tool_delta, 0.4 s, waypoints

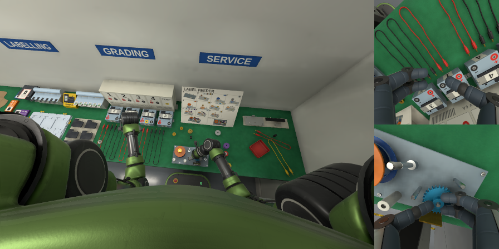R 71 964 195, 0 100 0, 95 0 31, 10, tips 0 -13 129, 12 15 131, -12 13 131. L -338 842 367, 0 100 0, -70 0 72, 28, tips 0 23 129, 12 -22 131, -12 -22 130. Base. Camera 1010, 0 91 42, 100 0 0

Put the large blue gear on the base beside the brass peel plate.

R500500512500500500490t500502499i500496498m500497499 L500500500500500500501t500500500i500500500m500501500 B500500500
